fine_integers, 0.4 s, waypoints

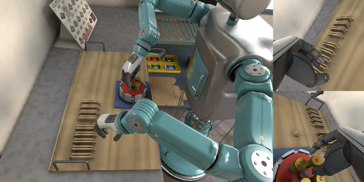R 466 59 964, 2 3 -100, 75 67 3, 10, tips 4 28 125, 30 63 126, 6 44 74. L 539 338 975, 0 1 -100, -90 44 0, 25, tips 15 -27 124, 24 -67 125, 6 -67 125. Base. Camera 508 676 1552, -9 -69 -72, -100 4 8
46585,5931,96447,12812,28633,563,1023,351,2825,12531,3001,6339,12600,615,4356,7386,53890,33840,97530,-16542,26604,145,2511,1525,-2669,12425,2401,-6682,12525,630,-6678,12490,0,0,0

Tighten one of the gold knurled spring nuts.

46751,5827,96440,12806,28609,554,0,527,3977,12325,2593,5367,12451,613,4348,7388,53933,33809,97515,-16542,26606,153,2552,1503,-2642,12429,2405,-6688,12523,583,-6645,12485,2,-19,-4
